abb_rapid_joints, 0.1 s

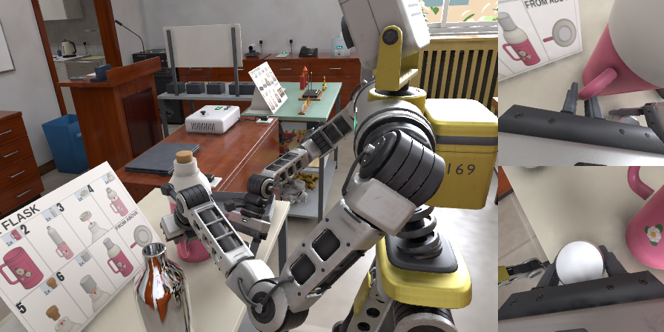R joints 38 39 -72 105 -129 49 -6, 398 -40 804, 23 53 -82, 92 -40 0, 66. L joints 33 12 -39 92 -148 73 -2, 531 7 891, 44 -42 -79, -69 -72 0, 14. Torso joints 454. Base. Camera 126 748 1441, 25 -88 -40, -97 -25 -6
T_ROB_R: MoveAbsJ [37.7,39.0,-71.7,105.3,-128.8,48.5,-5.7], vmax, fine, tool0;
T_ROB_R: g_MoveTo 65.7;
T_ROB_L: MoveAbsJ [33.5,11.6,-38.9,91.8,-147.9,72.6,-2.2], vmax, fine, tool0;
T_ROB_L: g_MoveTo 13.6;
Set_torso [454.4];
Set_base [0.0,0.0,0.0];

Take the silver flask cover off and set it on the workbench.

T_ROB_R: g_MoveTo 87.7;
T_ROB_L: MoveAbsJ [33.5,11.6,-38.9,91.8,-148.0,72.7,-2.1], vmax, fine, tool0;
T_ROB_L: g_MoveTo 0.5;
